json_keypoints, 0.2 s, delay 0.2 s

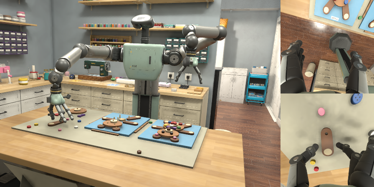R 684 -374 903, 1 1 -100, 35 94 1, 48, tips 0 -34 145, 23 103 129, 0 32 147, -23 99 132. L 373 351 1133, 0 0 -100, 0 -100 0, 126, tips 0 76 145, 23 -74 147, 0 -74 147, -23 -74 147. Base. Camera 1864 349 1324, -96 -20 -19, -21 98 4
{"right": {"points": [683.6, -374.8, 1023.0, 672.6, -406.0, 902.7, 696.4, -342.1, 903.3], "thumb": [0.0, -33.7, 145.0], "index": [23.0, 102.8, 128.6], "middle": [0.0, 32.2, 146.6], "ring": [-23.0, 98.9, 132.5]}, "left": {"points": [373.0, 350.7, 1253.2, 372.7, 277.6, 1133.2, 372.7, 423.7, 1133.2], "thumb": [0.0, 75.7, 144.9], "index": [23.0, -74.0, 146.6], "middle": [0.0, -74.0, 146.6], "ring": [-23.0, -74.0, 146.6]}, "base": [0.0, 0.0, 0.000]}

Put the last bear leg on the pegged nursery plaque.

{"right": {"points": [682.6, -374.5, 1008.0, 671.5, -405.8, 887.6, 695.5, -341.2, 888.3], "thumb": [0.0, -34.1, 145.1], "index": [23.0, 102.2, 129.1], "middle": [0.0, 32.6, 146.7], "ring": [-23.0, 103.1, 128.6]}, "left": {"points": [372.8, 350.5, 1253.3, 372.6, 277.6, 1133.2, 372.6, 423.7, 1133.3]}}
